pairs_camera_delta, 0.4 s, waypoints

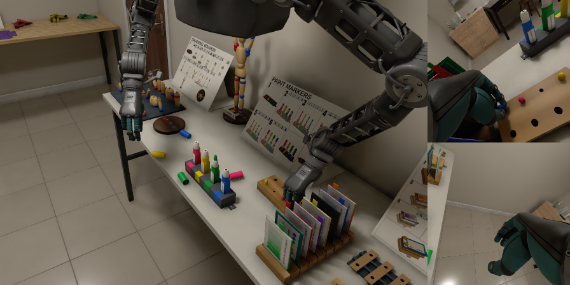R -249 -32 1080, -1 84 55, -5 55 -84, 40, tips 15 19 125, 23 74 125, 6 75 125, -10 40 66. L 255 186 1044, 7 81 58, 84 -36 41, 0, tips 15 -38 123, 25 -55 126, 5 -48 123, -10 -40 61. Base. Camera 1585, 1 -84 -54

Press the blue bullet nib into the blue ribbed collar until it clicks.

R: position x=+0 y=+0 z=+0 grip=+1 thumb thumb_x=+0 thumb_y=+0 thumb_z=+0 index index_x=+0 index_y=+0 index_z=+0 ring ring_x=+0 ring_y=+0 ring_z=+0 | L: position x=-24 y=-51 z=-24 rotation rx=-0.1 ry=+0.2 rz=+0.2 thumb thumb_x=+2 thumb_y=-8 thumb_z=-3 index index_x=-3 index_y=+8 index_z=-3 middle middle_x=+1 middle_y=+2 middle_z=-1 ring ring_x=+0 ring_y=-1 ring_z=-4 | base forward=+0 left=+0 turn_left=+0.0
